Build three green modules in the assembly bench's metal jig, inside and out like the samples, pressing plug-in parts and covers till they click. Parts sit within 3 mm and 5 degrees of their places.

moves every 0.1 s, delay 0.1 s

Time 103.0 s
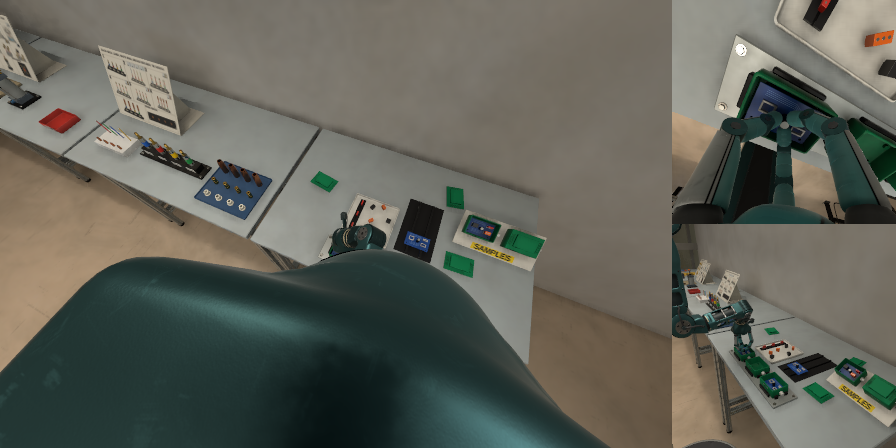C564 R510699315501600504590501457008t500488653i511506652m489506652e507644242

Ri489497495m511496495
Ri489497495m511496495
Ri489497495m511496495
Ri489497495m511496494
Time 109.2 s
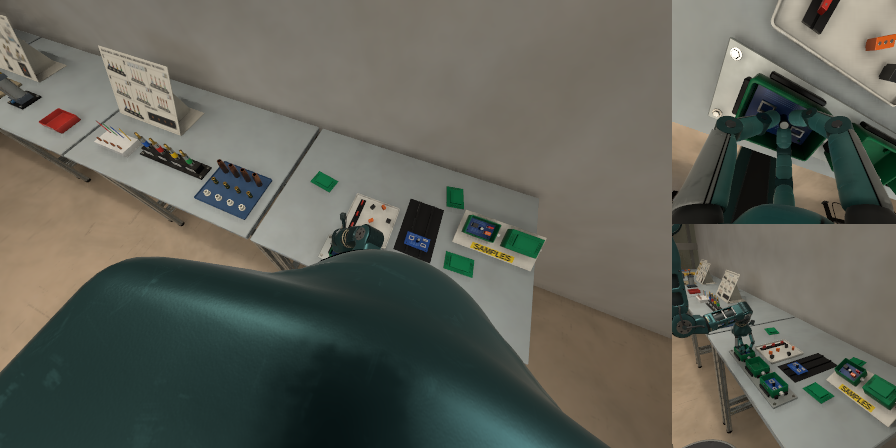C564 R511702316503600504590499457015t500484652i514508652m487507651e507644243

R500488500i499499500m499501501
Rt500501500m502499500
R501497500
hold
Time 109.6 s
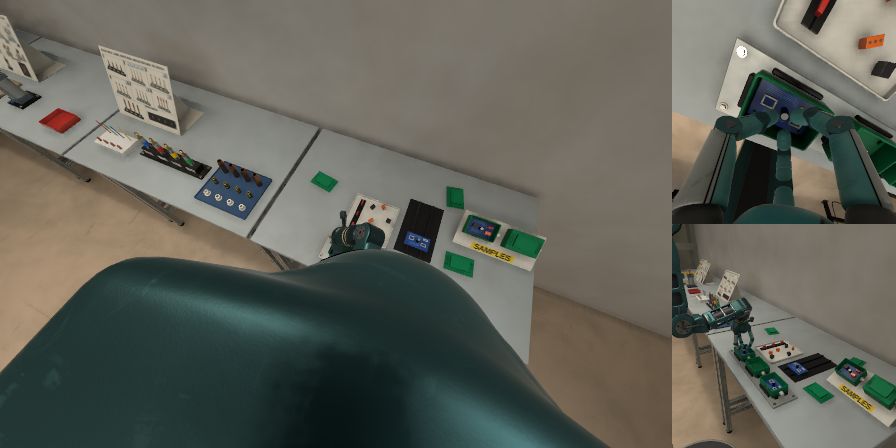C564 R510698316503600505590499457019t500483653i515509652m483510653e507644242

Rt500499500
Rt500497500i502501501m499501500
R502497501500501500500
R506493502500503500500
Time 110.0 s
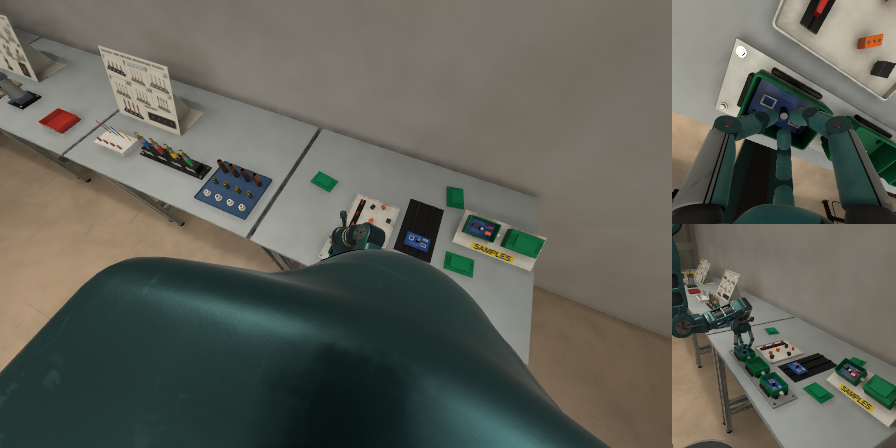C564 R511697316503600505590499457019t500482653i515509652m485509652e507644242

R520492504500509500500
R534493506500516500500
R547496508499522500500
R554499510499526500500
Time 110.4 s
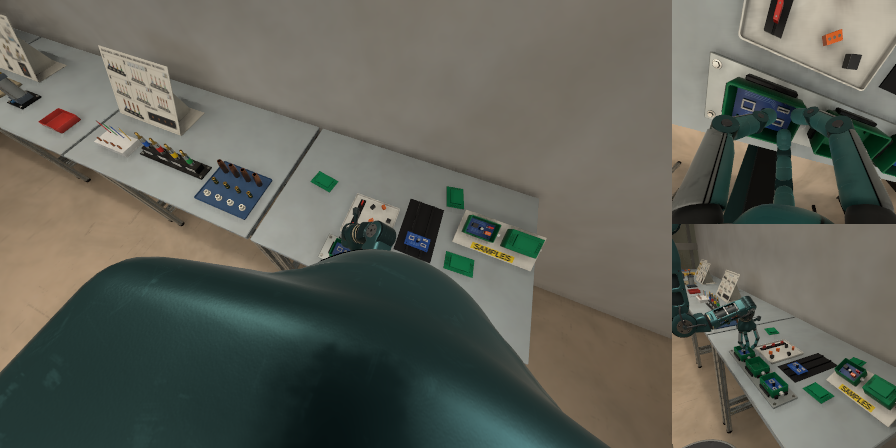C564 R521694318503600504582500443021t500481653i516509653m484509652e507644244

R558501511499527501500
R559502510499527501500
R559502510500528500500
R559502510500528500500
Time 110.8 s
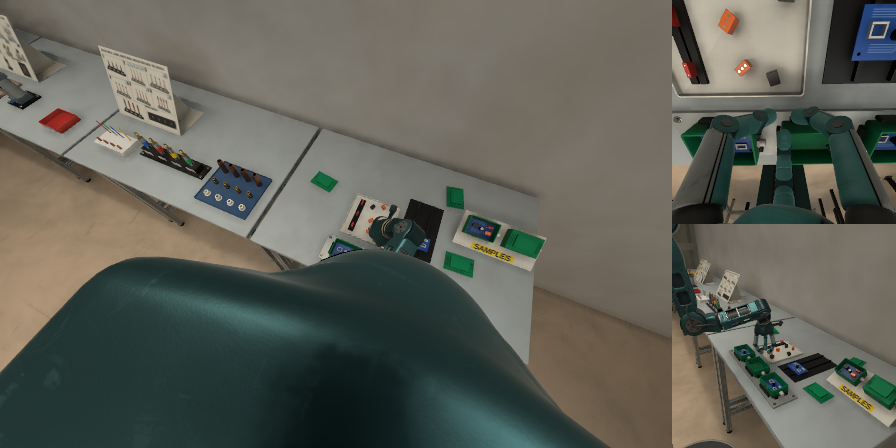C564 R545695322502600501554500416022t500481653i516509653m484509652e513643252

R558502511500528500500
R558502511499527500500
R556502510500526500500
R551502509500524500500
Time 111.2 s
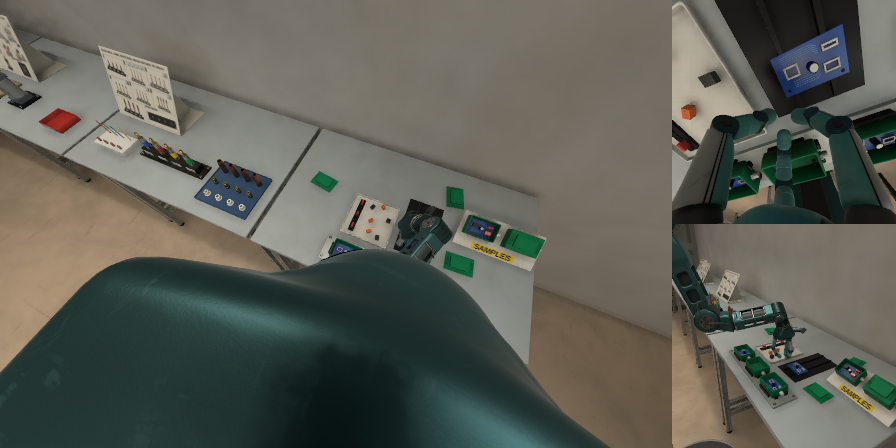C564 R569696326501600500517499401022t500481653i516509653m484509652e524640261

R538501507500518500500
R523500505500511499500
R510500502500505499500
hold
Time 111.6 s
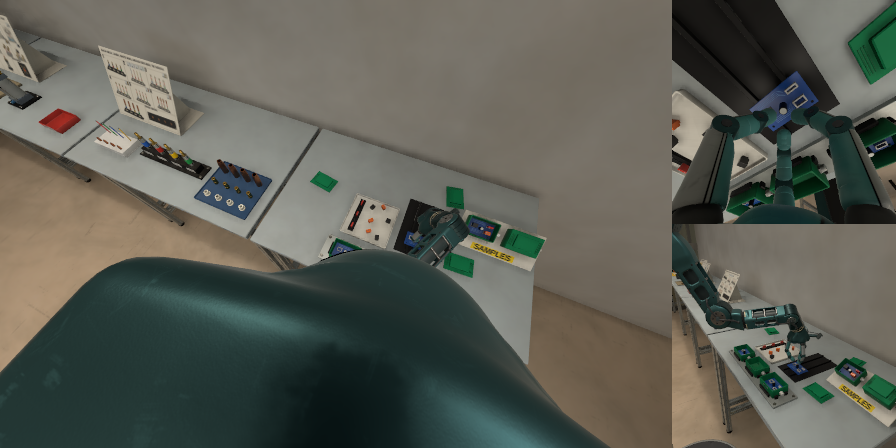C564 R583696329500600499494499400022t500481653i516509653m484509652e533636267

hold
hold
hold
hold
hold
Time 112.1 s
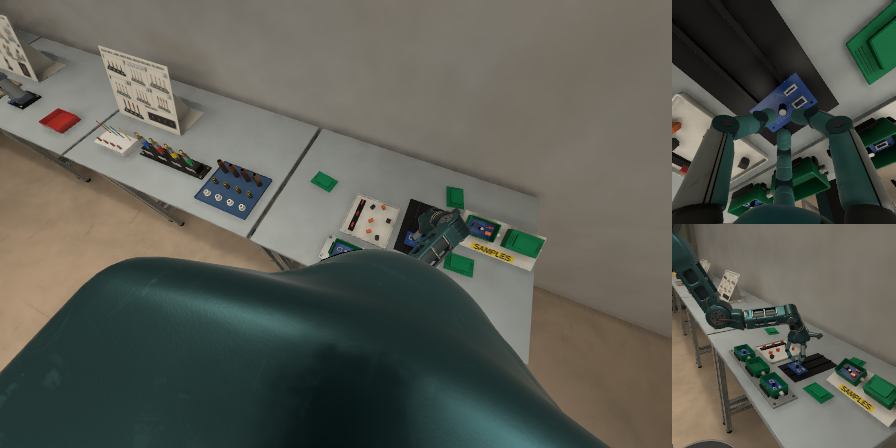C564 R583696329500600499493499400022t500481653i516509653m484509652e533636267

R500504500
R500509500
R500514501
R499516501
R499513501501499500500
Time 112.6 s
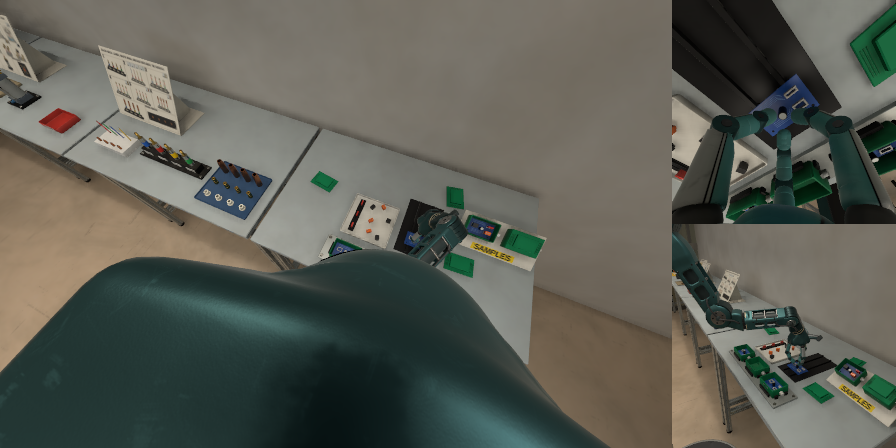C564 R584700329500600499493499400022t500481653i516509653m484509652e533636267

R500508500
hold
hold
hold
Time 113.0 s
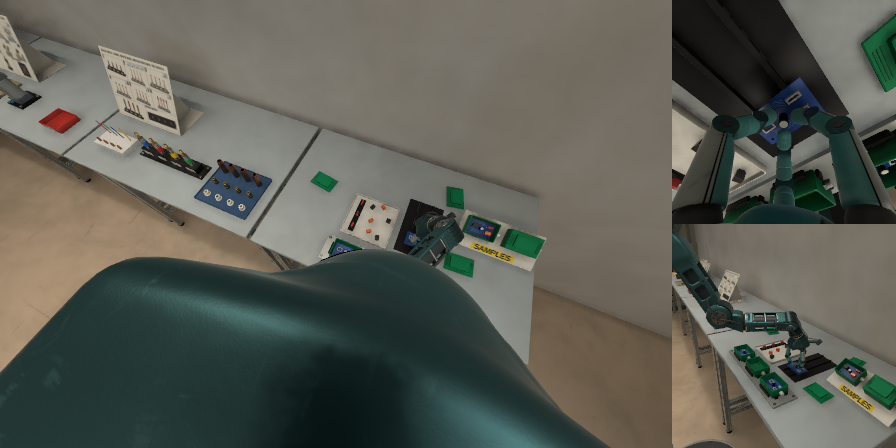C564 R583704329500600500494500400022t500481653i516509653m484509652e534636267

Rt500506500i495497500m504498500
hold
Rt500506500i495497500m504498500
Rt500506500i495497500m504497500
Rt500506500i495497500m504498500
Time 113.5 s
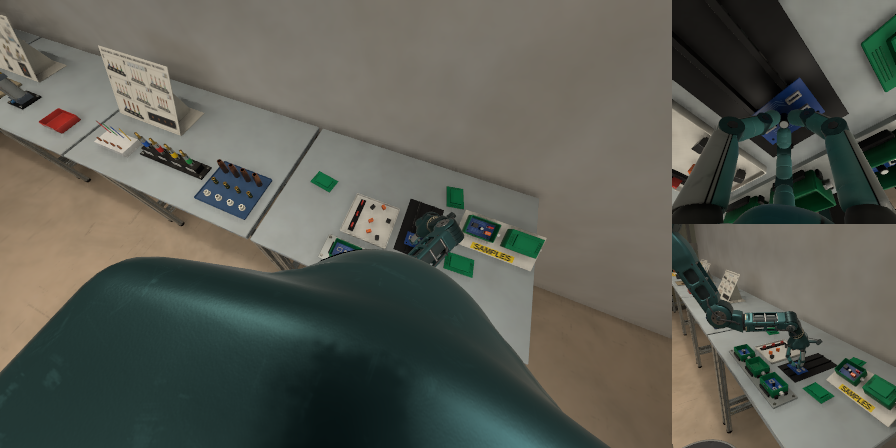C564 R583704329500600500494500400012t500486653i512507653m487508652e534636267

Rt500502499i498499499m501499499
Rt500505496i492496495m506496496
Rt500509494i487493492m512493493
Rt500512493i485491490m514492491
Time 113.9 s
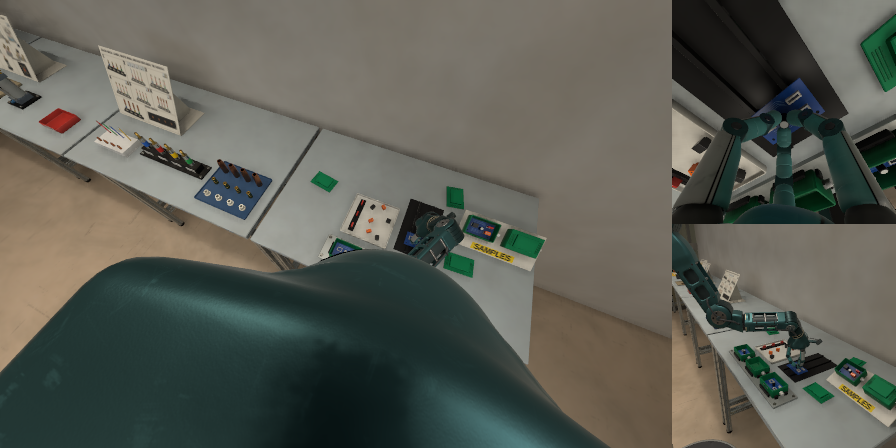C564 R583703329500600500494500400010t500488653i511506653m488507653e534636267

Rt500511494i486492491m514492492
hold
Rt500511495
hold
hold
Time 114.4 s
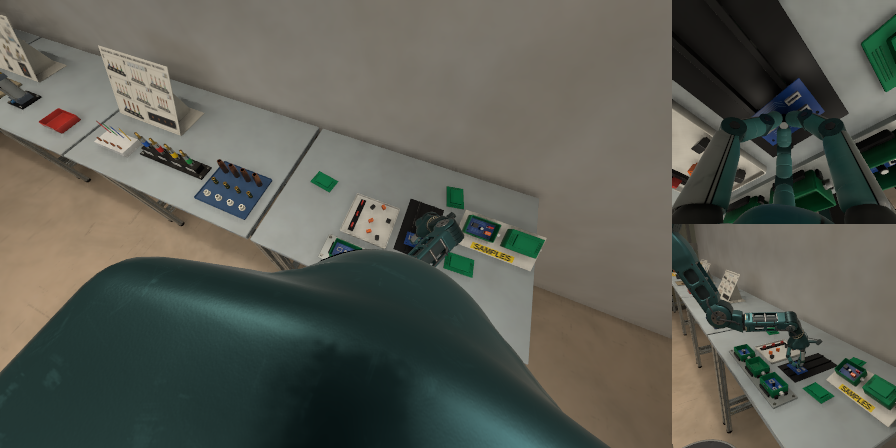C564 R583704329500600500494500400008t500488652i510506652m489507652e534636267

R500496500
R499492500
R496485498
R492480493
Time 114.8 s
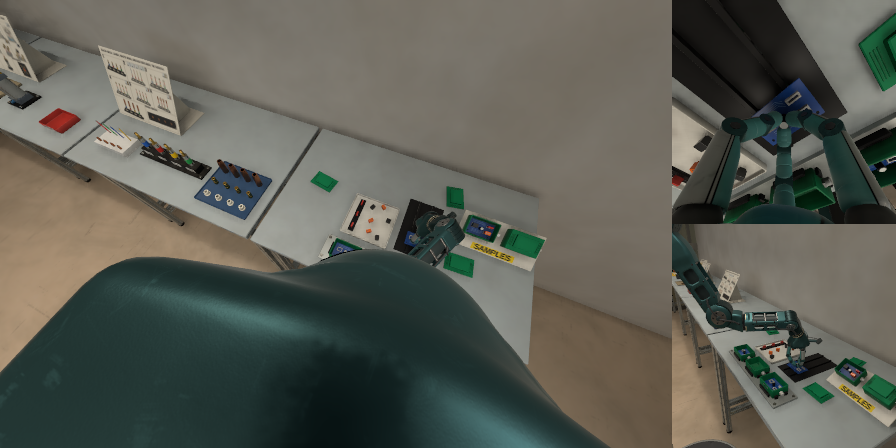C564 R583702329500600500494500400008t500488652i510506652m489507652e533636267

R480480484
R468483475
R458488468
R454493464
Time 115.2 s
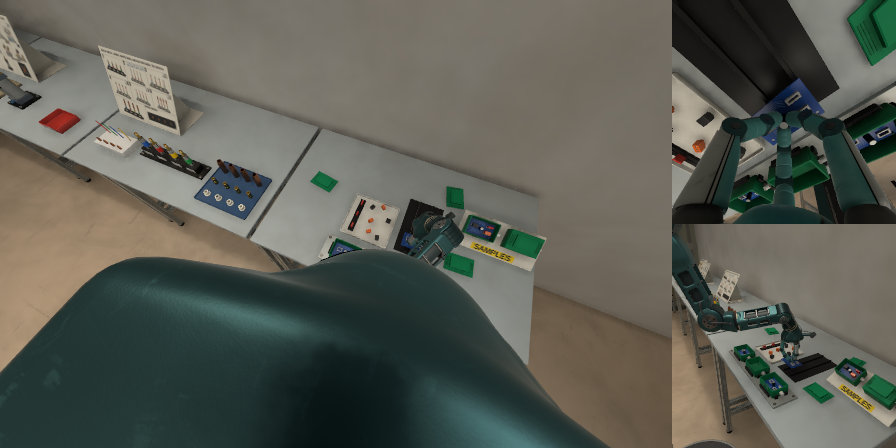C564 R575694323501600501494501400008t500488652i510506652m489507652e525640260

R452497463
R453499464500501501500
R458502468
R466504473
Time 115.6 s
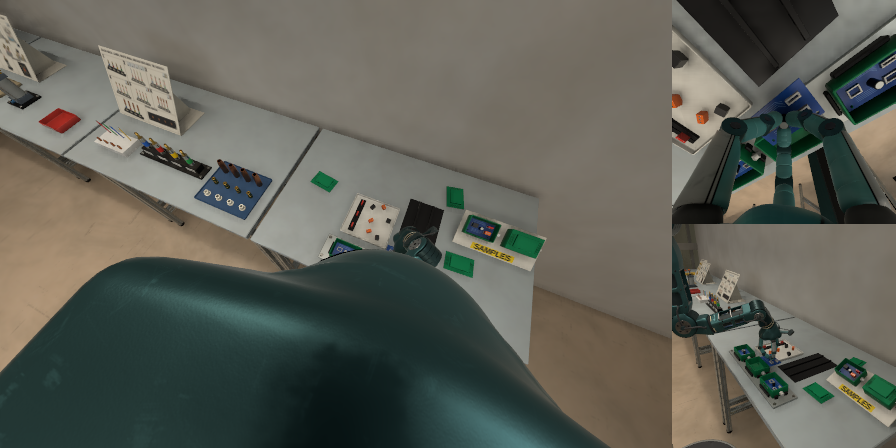C564 R556692308501600501493501400008t500488652i510506652m489507652e508644245

R479505483
R490504492
R497503498
hold
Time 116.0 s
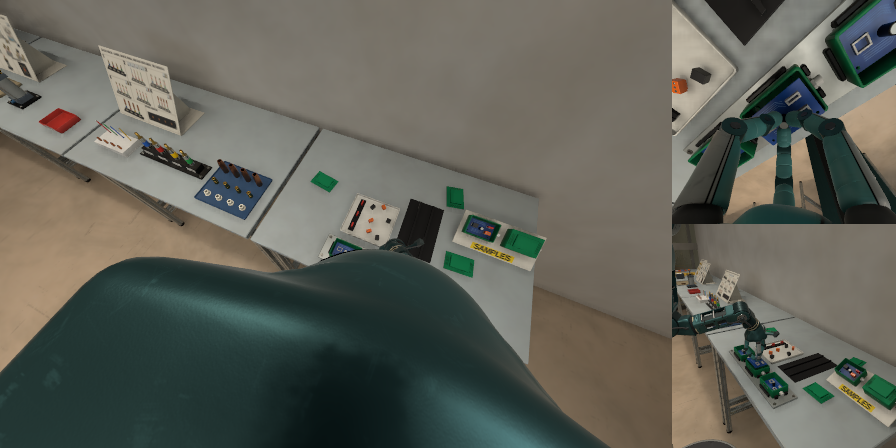C564 R546693300500600501493501400008t500488652i510506652m489507652e499643236

hold
hold
hold
hold
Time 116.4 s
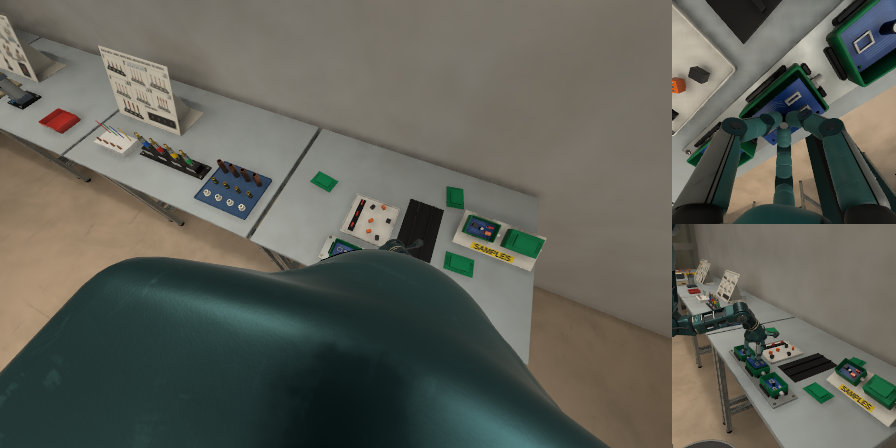C564 R546694300500600501493501400008t500488652i510506652m489507652e499643235

hold
R500503501
R500507501499501500500
R500512501
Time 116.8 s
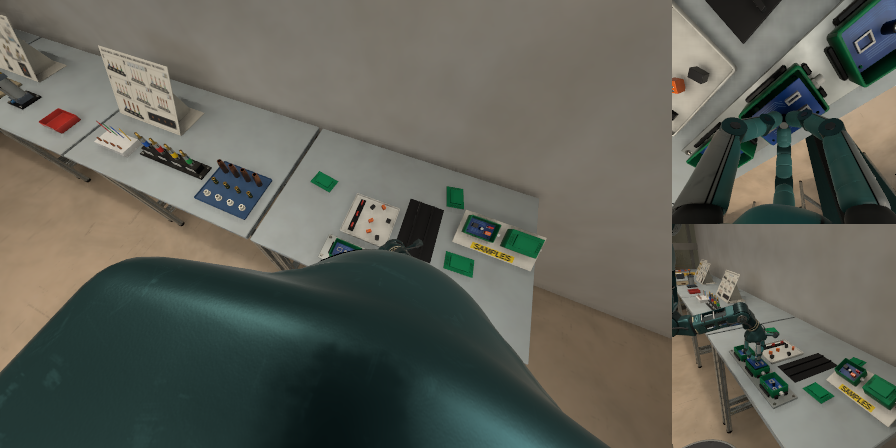C564 R546695300500600501493501400008t500488652i510506652m489507652e499643235

R500516501499502500500
R500515501
R500512501
R500508500
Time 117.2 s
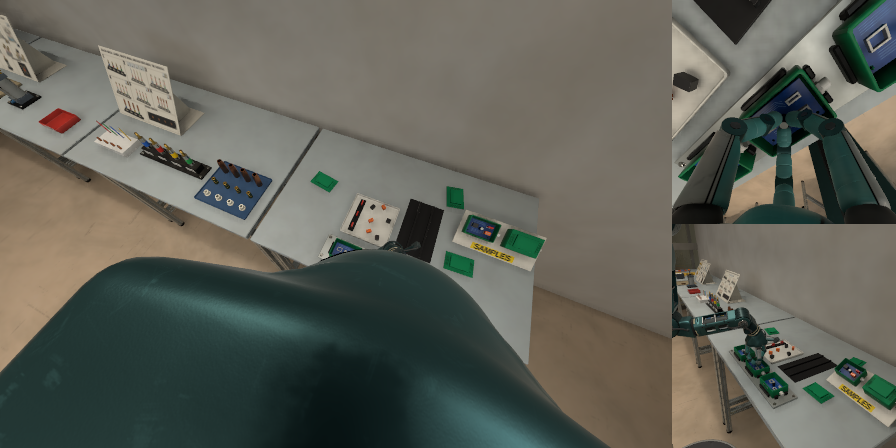C564 R546701301500600499491499400008t500488652i510506652m489507652e499643235

R500505500
hold
hold
R500501499i487492492m512492493
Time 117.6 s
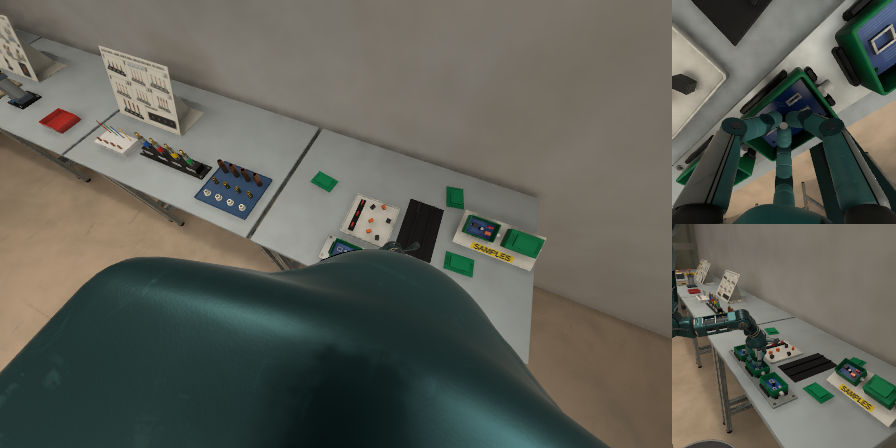C564 R547702301500600500491500400007t500488653i510506652m489506652e500643236

R500498499
R500495500
R500493500
R500495500
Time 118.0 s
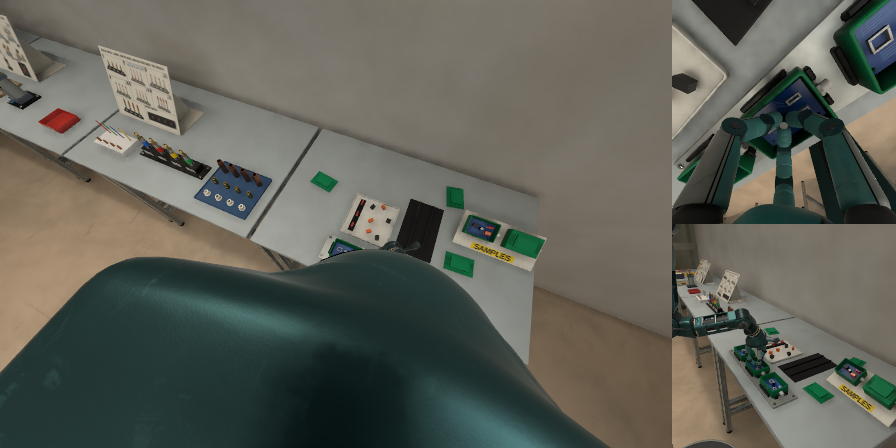C564 R546700301500600499491499400008t500488653i510506652m489507652e499643235

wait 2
Rm512491493
Rm512491493
Rm512491493
Rm512491493
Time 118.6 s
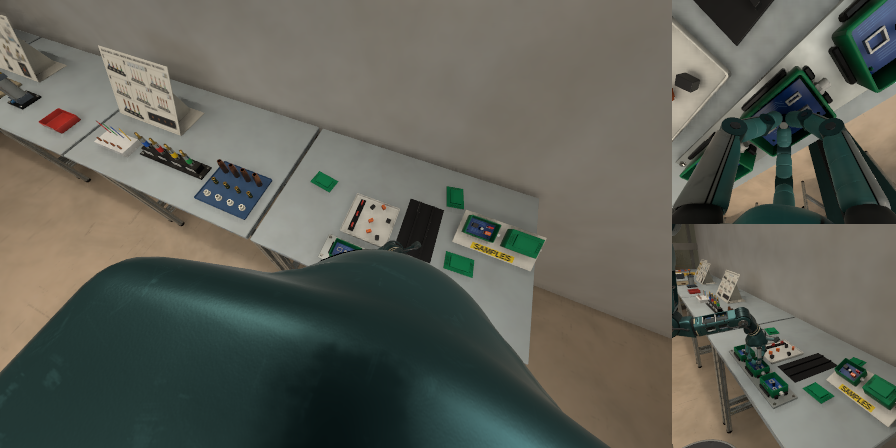C564 R546700301500600499491499400008t500488652i510506652m489507652e499643236

Ri487492493m512491493
Rm512491493
Rt500511494m512491492
Ri487492492m512491492
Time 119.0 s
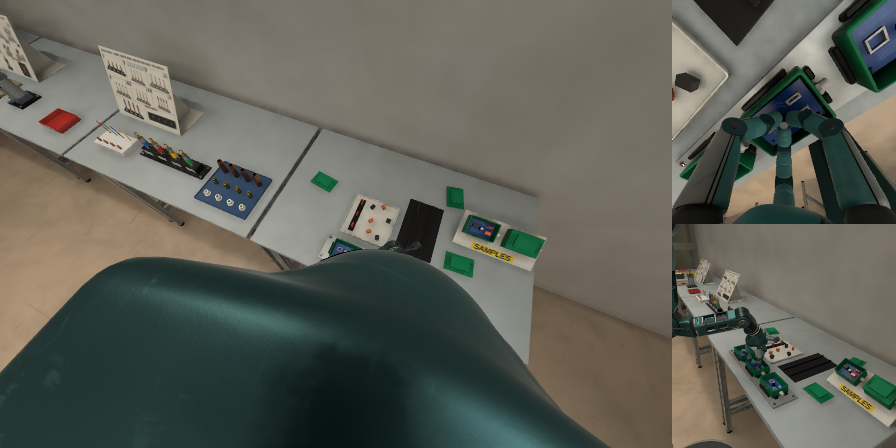C564 R546700301500600499491499400008t500488652i510506653m489507652e499643236

Rm512491492
R500501500502500500500m512491492
R500502499503499499500m512491493
R499505499503499499500m512491493
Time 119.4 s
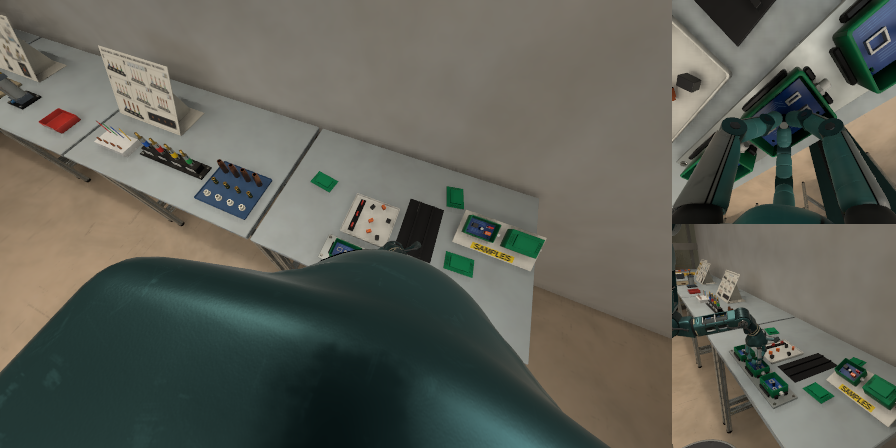C564 R546700301500600501491501400008t500488652i510506653m489507652e499643235

R500506499503500500500m512491493
R500506499502500500500m512491492
R500504500m512491492
Rm512491492
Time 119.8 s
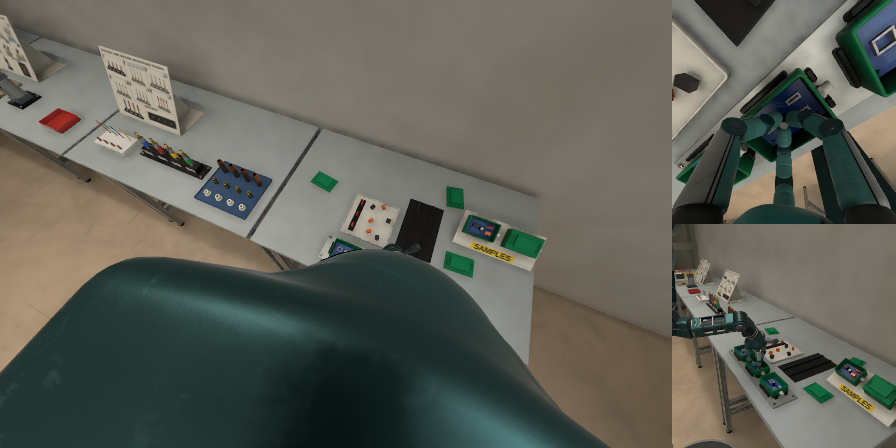C564 R546702301501600504492504400008t500488652i510506653m489507652e498643234

Rm512491492
Rm512491492
Rm512491493
Rt500509496i490494495m509493495
Rt500503498i497498498m503498498
Rt500499500i501500500m499500500
R500501500t500499500i501501500
Rt500498500i501501500m499501500
Rt500498500i502501500m498501500
Rt500497500i502501500m497502500
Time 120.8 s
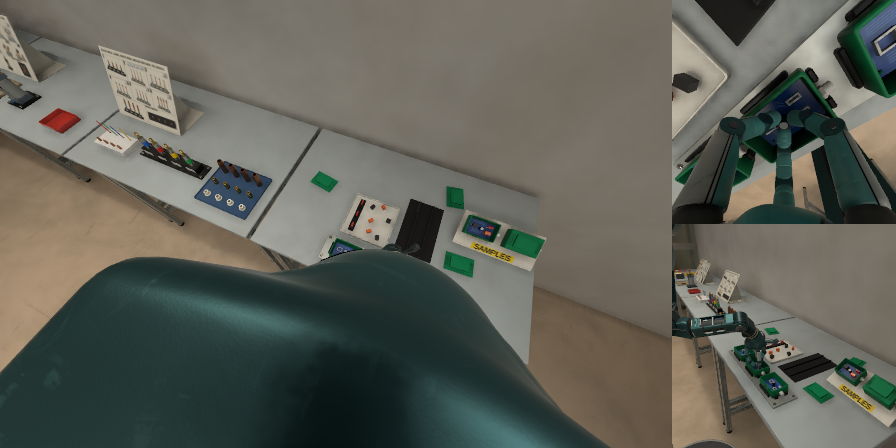C564 R546702301501600504492504400012t500486653i512507653m487508652e498643234

Ri502501500
Ri502501500m498501500
Rm498501500
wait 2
R500498500i502501500
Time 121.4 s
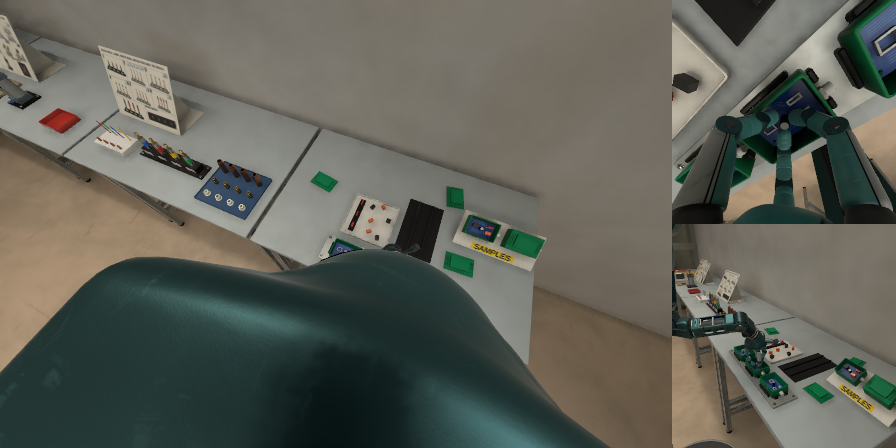C564 R546702301501600504492504400017t500483653i513508652m485509652e498643234

R500490499
R499482500
R498483501500499500500m501499500
R497489505500497500500
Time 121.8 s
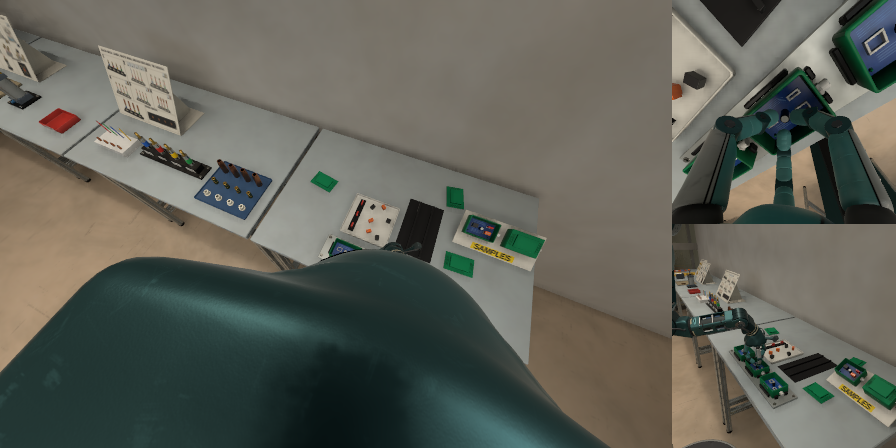C564 R546698301501600504492504400019t500483653i515509652m484509652e497643234

R492492514500493501500m501499501
R486493525500488501500
R479496535500483501500
R475500542500479501500
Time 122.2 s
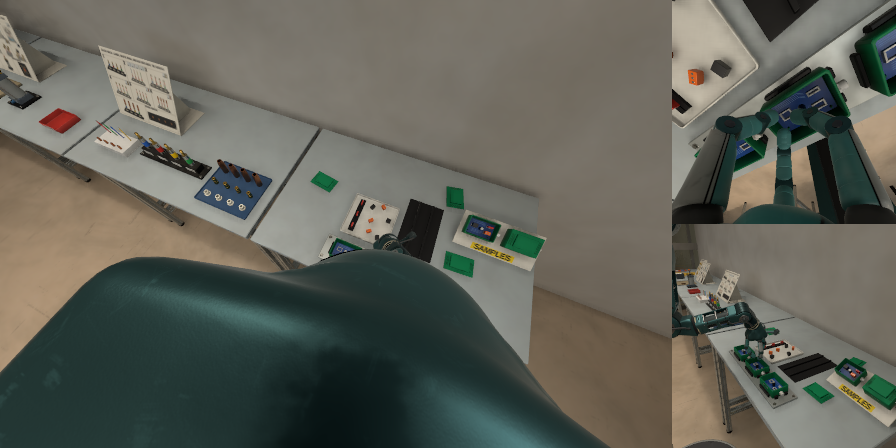C564 R542694308500600504505504400018t500483653i515509652m485509653e500643236

R473501544500477501500
R472501545500477501500
R472503545500478502500
R473505544500478502500
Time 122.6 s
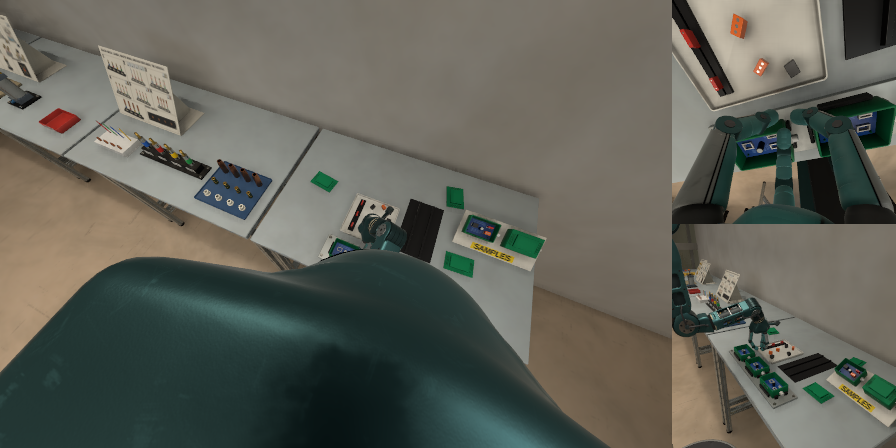C564 R530695326498600503536503407018t500483653i515509652m485509653e509644247

R474507542501479501500
R476508539501480501500
R482507529500485501500
R489504517500491501500
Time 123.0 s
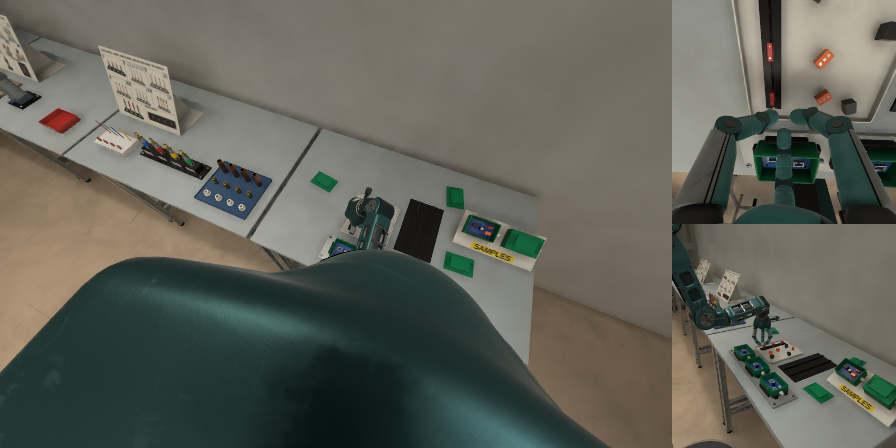C564 R520698343496600502562504422018t500483653i515509652m485509653e513641263

R495501507
R499500502501499501500
hold
hold
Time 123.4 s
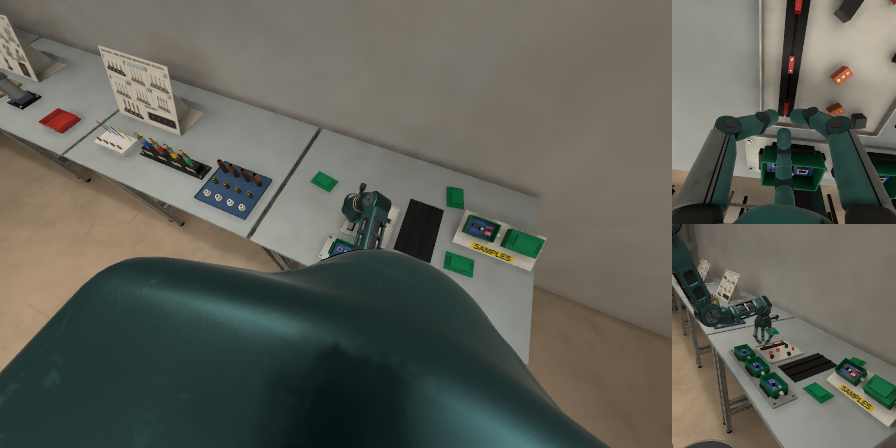C564 R518699346495600502566504425018t500483653i515509652m485509653e514640268

hold
hold
R501500500
R501500500
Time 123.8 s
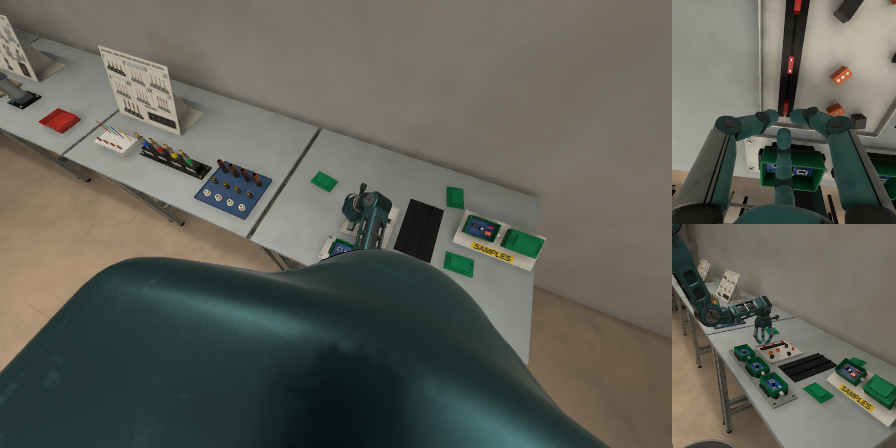C564 R518699346495600502566505425018t500483653i515509652m485509653e514640268

hold
hold
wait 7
R500504499500502500500i499499500m501499500
R500508499500504500500
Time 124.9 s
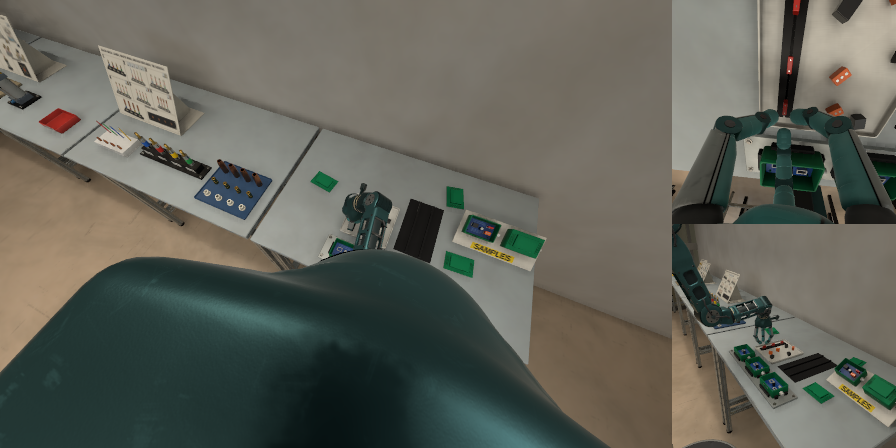C564 R518699346495600502566505425018t500483653i515509652m485509653e514640268

R499513499500505500500
R499515500500504500500
R500513500
R500507501
